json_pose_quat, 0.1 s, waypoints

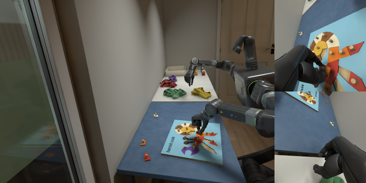R 419 -421 154, 0 0 -100, 46 89 1, 12, tips 15 28 124, 15 66 126, 6 43 74, -10 40 66, -22 40 59. L 381 273 71, 15 7 -99, -46 89 -1, 0, tips 15 -37 124, 16 -59 125, 6 -45 62, -11 -42 56, -22 -42 51. Base. Camera 441 1206 639, 29 -91 -30, -96 -27 -11
{"right": {"position": [0.419, -0.421, 0.154], "rotation": [0.001, 0.235, 0.972, 0.003], "gripper": 0.012, "thumb": [0.015, 0.028, 0.124], "index": [0.015, 0.066, 0.126], "middle": [0.006, 0.043, 0.074], "ring": [-0.010, 0.040, 0.066], "little": [-0.022, 0.040, 0.059]}, "left": {"position": [0.381, 0.273, 0.071], "rotation": [0.083, -0.238, 0.968, 0.016], "gripper": 0.000, "thumb": [0.015, -0.037, 0.124], "index": [0.016, -0.059, 0.125], "middle": [0.006, -0.045, 0.062], "ring": [-0.011, -0.042, 0.056], "little": [-0.022, -0.042, 0.051]}, "base": [0.000, 0.000, 0.000]}

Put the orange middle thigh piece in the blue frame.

{"right": {"rotation": [0.001, 0.235, 0.972, 0.002], "thumb": [0.015, 0.027, 0.124], "index": [0.015, 0.066, 0.125], "little": [-0.021, 0.040, 0.059]}, "left": {"position": [0.347, 0.276, 0.065], "rotation": [0.088, -0.212, 0.973, 0.019], "thumb": [0.017, -0.051, 0.119], "index": [0.018, -0.046, 0.120], "ring": [-0.011, -0.043, 0.056]}, "base": [0.000, 0.001, 0.000]}
